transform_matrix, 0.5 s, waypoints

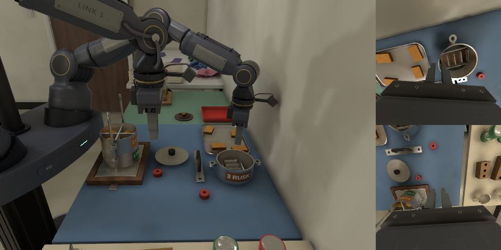R 467 -6 222, 0 0 -100, 34 -94 0, 14. L 653 245 100, 0 0 -100, 4 -100 0, 14. Base. Camera 704 -469 502, -27 85 -45, 95 31 1
right matrix: 0.939 0.343 0.004 0.467 0.343 -0.939 0.003 -0.006 0.005 -0.002 -1.000 0.222; gripper: 0.014
left matrix: 0.999 0.040 0.001 0.653 0.040 -0.999 -0.003 0.245 0.001 0.003 -1.000 0.100; gripper: 0.014
base: 0.000 0.000 0.000

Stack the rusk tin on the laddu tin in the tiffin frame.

left matrix: 0.999 0.041 0.007 0.653 0.041 -0.999 0.006 0.243 0.007 -0.006 -1.000 0.055
